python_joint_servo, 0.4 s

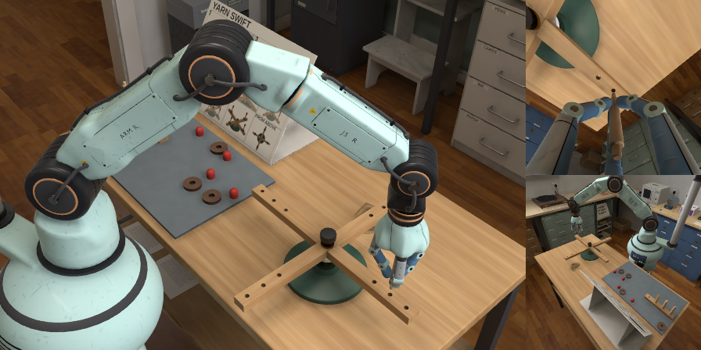R joints 64 41 81 4 56 25, 249 -533 144, -1 -1 -100, -2 -100 1, 9, tips 0 -11 146, 12 6 146, -11 6 146. Torso joints 317. Base. Camera -504 -771 1039, 62 44 -65, 57 -82 -1
arm.servo_j([1.125, 0.713, 1.409, 0.064, 0.984, 0.437])
arm.gripper.move(0.009)
arm.move_thumb(0.000, -0.011, 0.146)
arm.move_index(0.012, 0.006, 0.146)
arm.move_middle(-0.011, 0.006, 0.146)
torso.move(0.317)
base.move(0.000, 0.000, 0.000)

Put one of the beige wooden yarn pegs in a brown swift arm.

arm.servo_j([1.116, 0.727, 1.455, 0.049, 0.902, 0.452])
arm.gripper.move(0.000)
arm.move_thumb(0.000, -0.001, 0.141)
arm.move_index(-0.001, -0.001, 0.139)
arm.move_middle(0.002, 0.000, 0.139)
